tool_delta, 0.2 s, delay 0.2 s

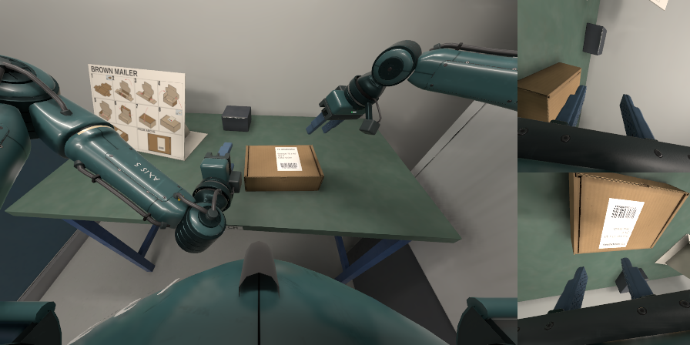R 171 264 431, -36 86 37, -89 -20 -41, 50. L -76 285 331, 7 16 98, 2 -99 16, 50. Base. Head 0 46. Camera 447, 0 72 70, 100 0 0

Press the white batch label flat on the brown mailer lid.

R500499501500500500500 L502501500500500500500
